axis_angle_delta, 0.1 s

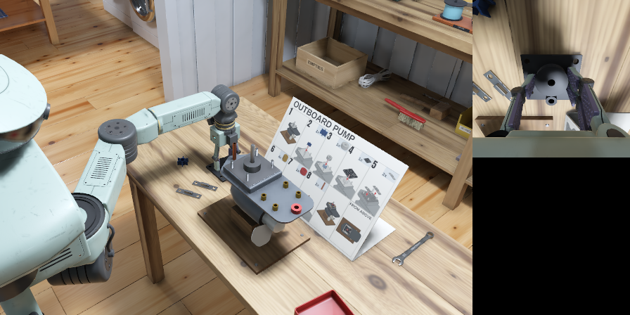R 811 311 32, 0 0 -100, 100 0 0, 56. Base. Camera 112 -639 1008, 48 61 -63, 79 -61 0

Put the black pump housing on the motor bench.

position: 0.0 0.0 -0.3; rotation: 0.05 -0.99 0.12 0.1; gripper: 4.5
base: 0.0 0.0 0.0
